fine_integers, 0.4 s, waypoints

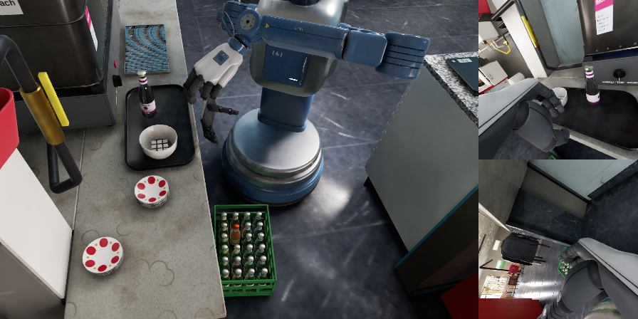R 260 -224 540, 38 92 7, 86 -32 -41, 136, tips 21 -16 175, 30 148 177, 6 149 178, -18 150 173, -40 147 146. L 550 -225 963, 5 -33 -94, -94 30 -15, 41, tips 21 -35 177, 34 -97 178, 9 -97 178, -14 -57 94, -30 -55 84. Camera 1381 157 1726, -61 -16 -77, -32 95 5
26001,-22380,54019,-15151,-6109,-12149,13630,2127,-1557,17525,2991,14850,17696,566,14919,17793,-1776,14975,17268,-3986,14705,14584,55036,-22452,96347,17204,-24018,4500,4086,2129,-3510,17683,3381,-9727,17759,937,-9725,17780,-1376,-5700,9377,-2998,-5524,8448

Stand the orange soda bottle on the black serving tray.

26002,-22373,54026,-15169,-6126,-12150,13630,2119,-1548,17527,2995,14843,17699,560,14914,17795,-1782,14968,17270,-3989,14700,14588,53943,-15613,82222,17262,-23966,4470,4214,2133,-3482,17699,3385,-9729,17756,934,-9727,17776,-1384,-5701,9395,-2966,-5521,8413
